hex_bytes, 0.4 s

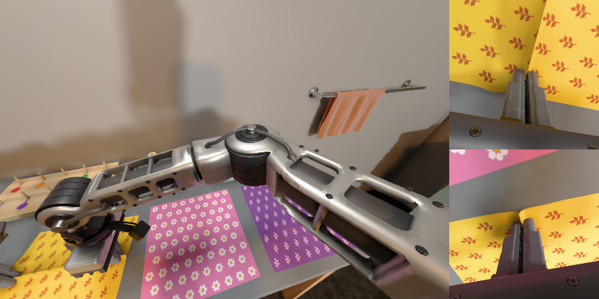R -255 410 131, -11 99 -3, 22 0 -98, 2. L -459 410 90, 12 99 3, 21 0 -98, 2. Base. Camera 424, 0 60 80, 100 0 0

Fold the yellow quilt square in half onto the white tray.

7DC7F46B77FF7F6801FE881F80A6B1800800800F70800800800
